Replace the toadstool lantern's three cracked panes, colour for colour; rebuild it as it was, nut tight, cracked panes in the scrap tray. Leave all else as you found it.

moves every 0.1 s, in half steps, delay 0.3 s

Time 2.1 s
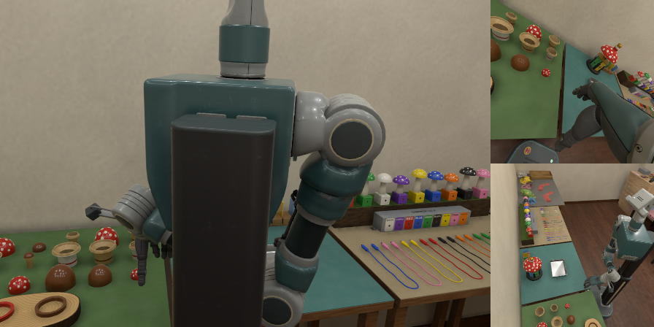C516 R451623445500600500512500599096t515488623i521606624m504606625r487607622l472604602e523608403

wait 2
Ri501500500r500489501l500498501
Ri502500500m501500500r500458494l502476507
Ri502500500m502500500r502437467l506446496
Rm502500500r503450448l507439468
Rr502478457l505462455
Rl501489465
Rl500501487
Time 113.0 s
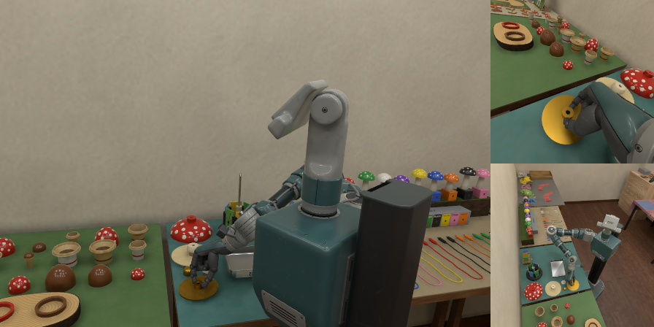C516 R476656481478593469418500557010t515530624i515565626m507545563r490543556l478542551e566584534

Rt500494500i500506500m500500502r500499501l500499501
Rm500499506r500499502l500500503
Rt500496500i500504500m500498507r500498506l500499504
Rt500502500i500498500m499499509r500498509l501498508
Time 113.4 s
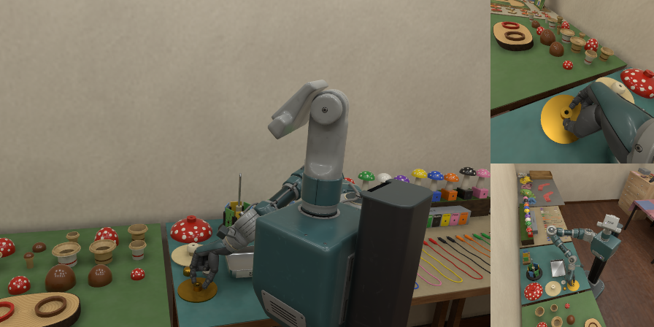C516 R477656481478593469418500557013t515528624i515566626m507545563r490543556l478542551e567584534

R499480498t500505500i500495500l501498506
R500456500
R511436517504498500500t499504500i499495500m500501501
R527430541508496499500t500503500i500495500e572442490
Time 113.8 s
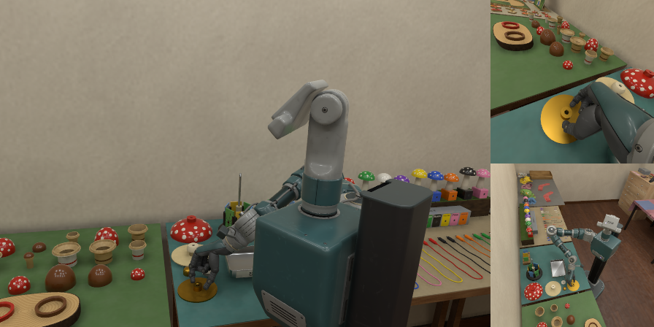C516 R477656481478593469418500557018t515524624i516570626m506543573r490540564l478540558e567584534

R543438569510496498500t500503500e604450484
R553450582513494499500t500501500i500496499e619470475
R556462590513492499500t501507499i501492498m500500498r500500499l500500499
R557462591514492498500t500502500i500499500m500500499r500500501l501500500e618514465
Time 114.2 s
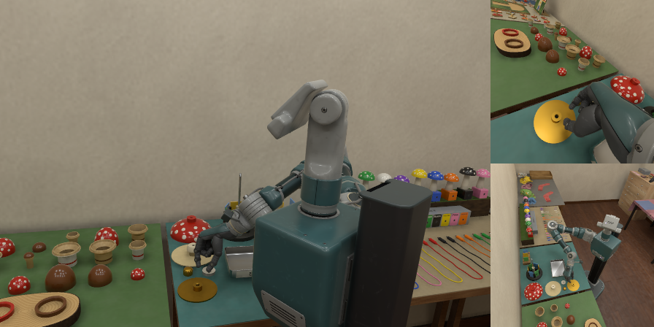C516 R480643487479594472417498556010t515529624i516564626m506544574r490540566l479539560e574576533

R555464592514494498500t500504499i500496499r500500499e606530463
R557464591514494498500t499498501i499504501m500500501r500500501l500500501
R555466594514492498500
R554466595516492498500
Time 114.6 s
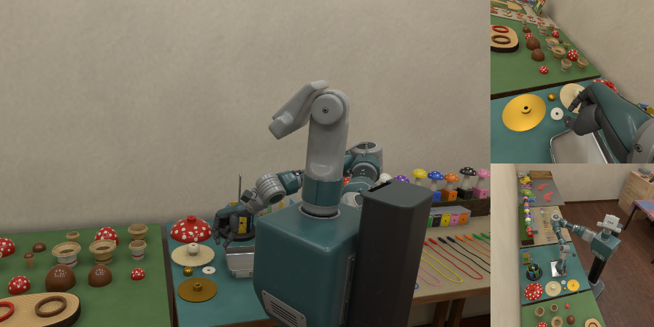C516 R492635506481596479415494552003t516533624i516559625m506544573r490540566l479539559e598574527

R550472596516492498500i500501500
R545476600516492498500
R540484605516492498500
R535490607516492498500
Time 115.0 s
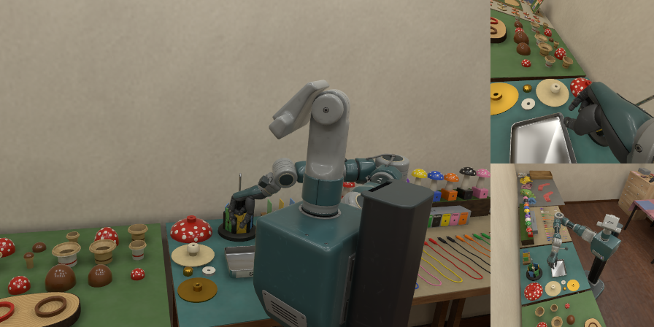C516 R503628525482598487412490547006t515531625i515562625m506544574r490540566l479539560e615581520

R527498608516492498500
R520504608514494498500
R511508595513494499500
R506510573510496498500e479486513
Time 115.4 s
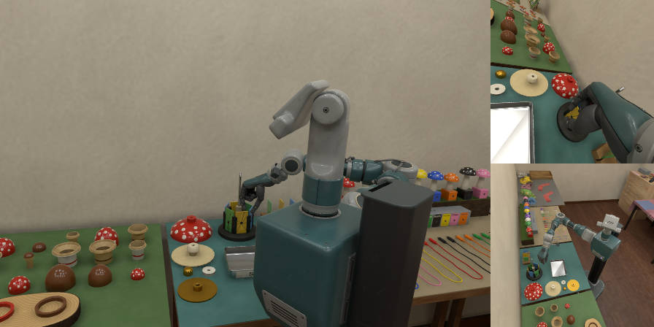C516 R510626545484599495410487541006t515531625i516562625m506544574r490540566l478539560e620584516

R501508540e488484507
R500502515504500500500e496490502
hold
hold
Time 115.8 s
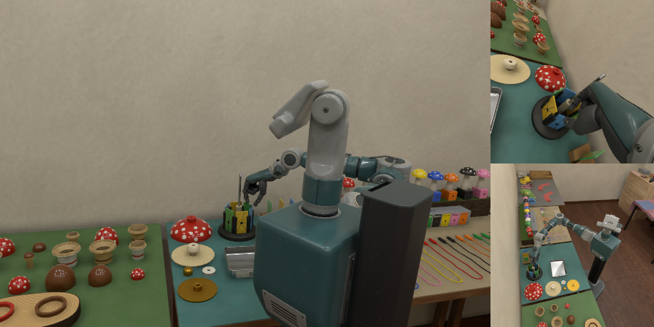C516 R513628566485599503408485536006t515531625i516562625m506544574r490540566l478539560e616582519

hold
R498516496
R501532497500498500500t500504499i500498500
R501542497t500507499i500496500
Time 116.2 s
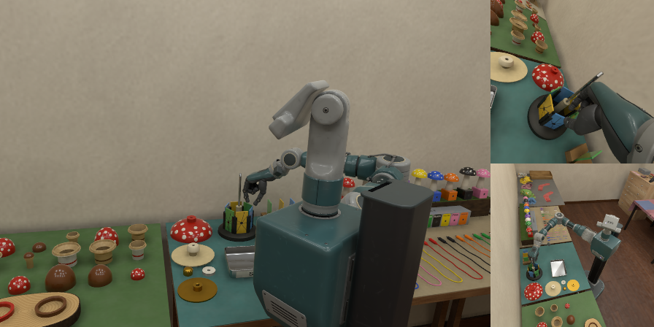C516 R513628567484599504408484536006t515531625i516562625m506544574r490540566l478539560e616581519

R501536497t500506500e499514503
R500522496i500496500e499514503
Rt500503500i500496500
Rt500505500i500496500
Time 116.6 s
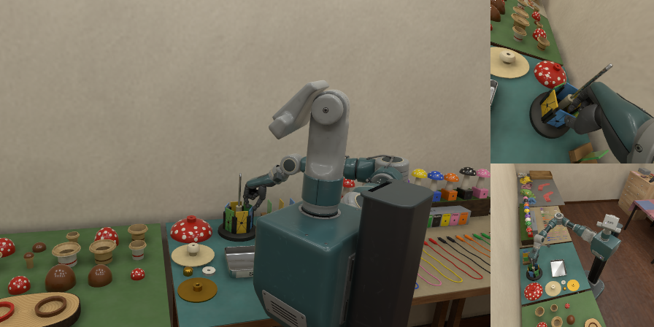C516 R513634567484599504408484535000t515536624i516559625m506544574r490540566l478539560e615582519

Rt500505500i501495500
Rt500501500i500497500
R499486498t501504498i501496498m500500498r500500498l500500498
R499466498m500500497r500500497
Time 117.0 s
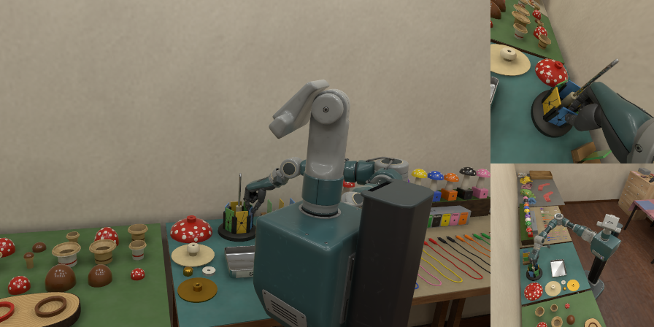C516 R513636567484599504408484535000t515539625i516555626m506544574r490540566l478539560e616584519

R498442496t501508498i501494498m500500497r500500497l501500497
R498426496m500500497r500500497
R498418496m500500497l501501498
R499414498
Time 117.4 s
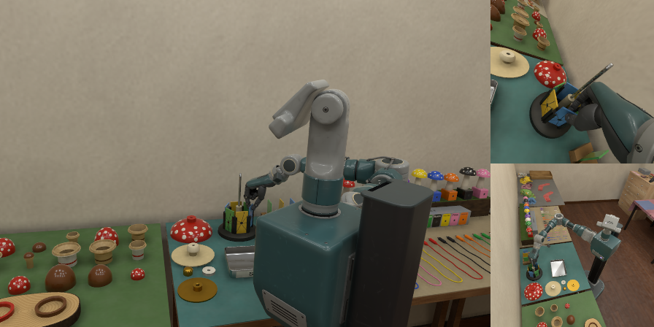C516 R513632567484599504408484535000t515539624i516554625m506544572r490540564l478539558e616583519

R501424480501498502500t500506498r500501498l500501499
R501440454500492506500
R503464423501486513500
R504488403500482517500
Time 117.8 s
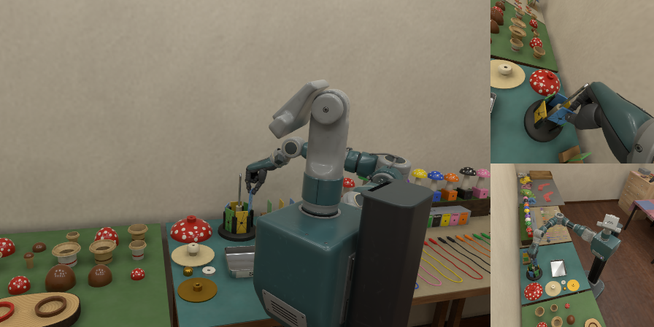C516 R513616567484599504408484535000t515540625i516555626m506544569r490540562l479540556e615581519

R504510393501482519500
R504524393499482518500
R503534395499482518500
R502540400499480520500e544544454
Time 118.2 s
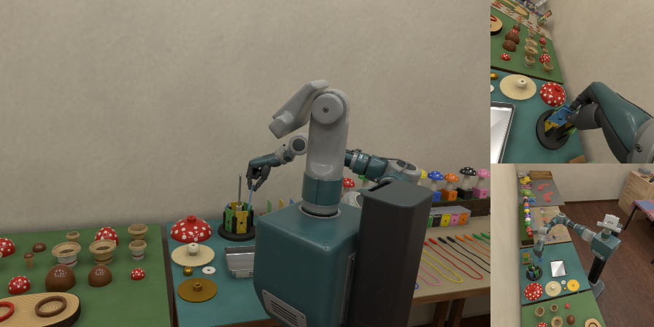C516 R513610552475597503407475526000t515540625i516554626m506544569r490541561l479540555e621584515

R503550402500478522500e541550451
R504554403501478523500e538544450
R503556406501478523500e532536452
R504562410500478522500e528528456
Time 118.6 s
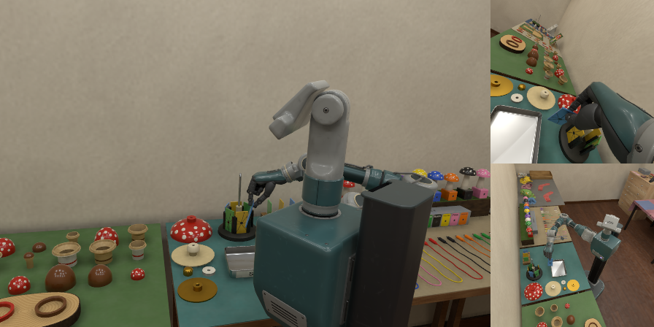C516 R513617531462593499408463514000t515540625i516554626m506544569r490541561l479540555e630592507

R503554421499480520500e521518466
R500546437499486513500e514508477
R501530459501490508500e508500488
R498514479e504504494
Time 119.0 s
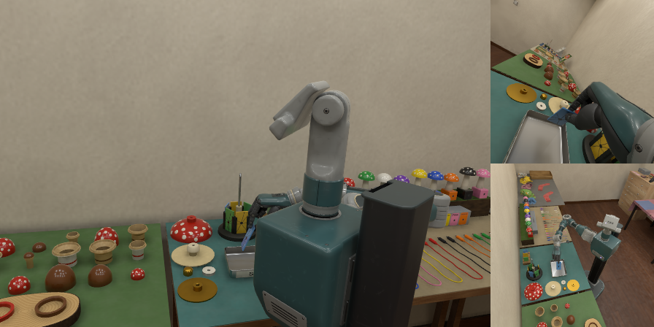C516 R514629513449585492414449500000t515540625i516554626m506544569r490541561l479540555e637600498

Re503504497
hold
R499498498
R499500498
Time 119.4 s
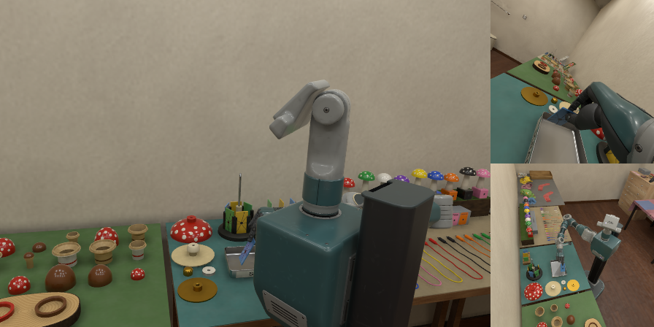C516 R514634506445583489417444495000t515540625i516554626m506544569r490541561l479540555e639600495

R501514497499500498500e500498500
R501528497498498496500t501505499i501495499e497490508
R501536497498498496500t500502500i500498500e494486511
R502532499498498496500t500499500i500501500e494486511
R503518501
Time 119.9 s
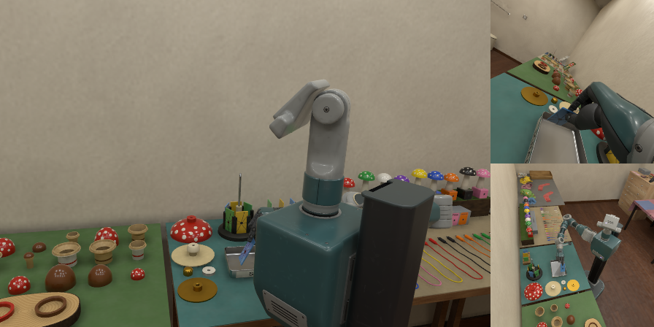C516 R514635506445583489417444495000t515540625i516554626m506544569r490541561l479540555e639600495

R507504501t500498499i500502499
R516502502t500498500i500503500
R526510505t500494500i499506500m500500501r500500501l500500501
R530518505t500491500i499508500m500500502r500500502l500500502
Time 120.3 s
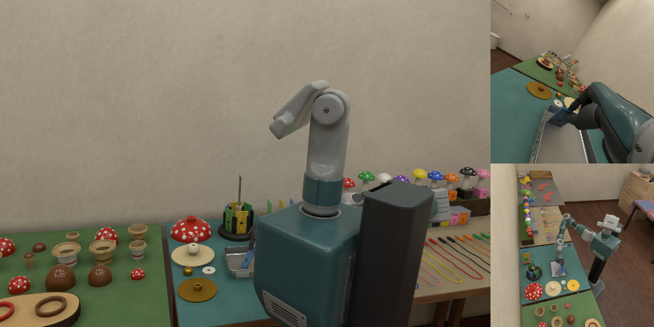C516 R514642506447584487416446495000t515538625i516556626m506544569r490541561l479540555e637597498

R530522505t500493499m500499503r500499503l500499503
R528520504m500499503r500499503
R527518502m500500502r500499503l500499502
R525508503m500500502
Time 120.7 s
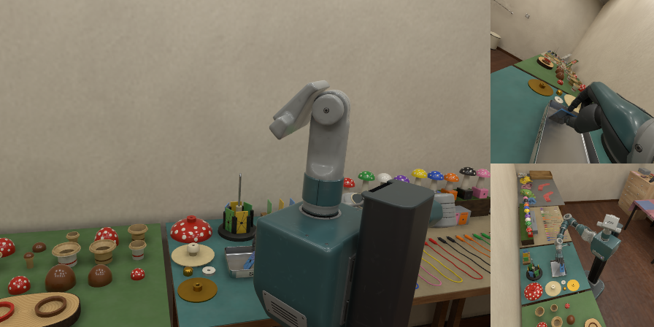C516 R519643507447584487416446495005t514533625i516561626m506544570r490541562l479540556e640599493

R525498503
R516494502m500500501
hold
hold
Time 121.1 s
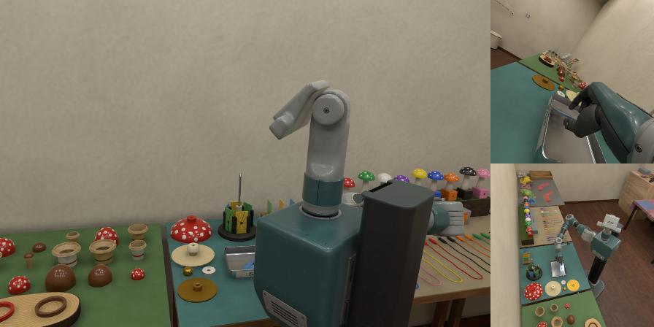C516 R525647508447584487416446495010t515529624i515564626m506543573r490540565l478539559e643603487

hold
hold
hold
hold
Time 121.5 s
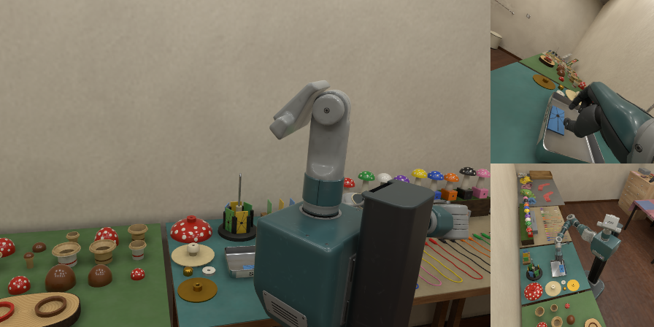C516 R527646509447584487416446495010t515529624i515565626m506543574r490540565l478539559e644603484

hold
R506490526500500496500i500498499
R514482555503498490500t501503500i501494499m500500499r500500499l501500499
R523472583504498488500t501501500i500498500m500500501r500500501l501500500
R528468596505498485500t501501500i500499500m500500501
R531464604505500485500t500503499i500498499m500500498r500501499l500500499
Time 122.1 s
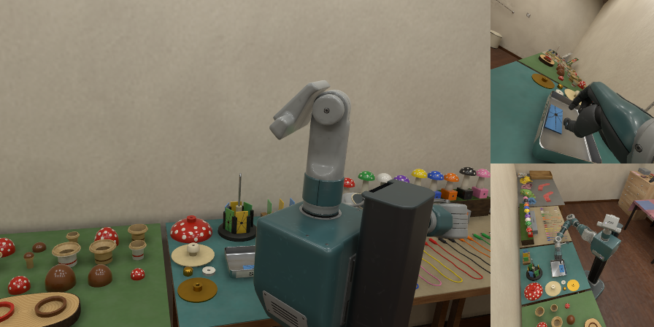C516 R528645512448585487415448494009t515529624i515563625m506543574r490540565l478539559e644603485

R530464605504500483500t500499500i500499500m500501500r499500500l500500501
R530464605504500483500t500502500i500497500m500500499r500500499l500500499
R530466605504498483500i500498500m500500498r500500498l500500498
R532468606505498485500t500503500m500500497r500500497
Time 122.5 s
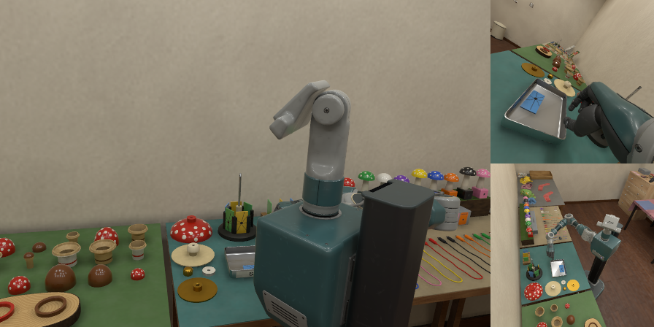C516 R534639532457590489410456492005t515532623i516560625m506543573r490540565l479539559e641599492

R532468606507498484500t499499501i499504501m500500502r500500501l500500502
R532472606506500483500i499504501m500500502l500500502
R530478606505500481500m500500502
R530486606506500483500m500500501r500500501
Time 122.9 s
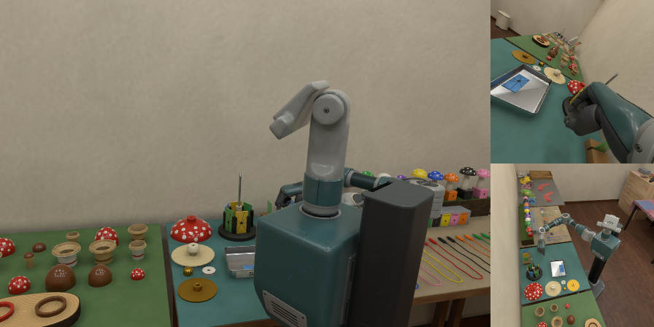C516 R540633551466594491407465490003t516533624i516558625m506544571r490540563l479539557e635594502

R533492608506498483500
R535502607504498483500e414460559
R531508604505498485500
R527508588505500487500
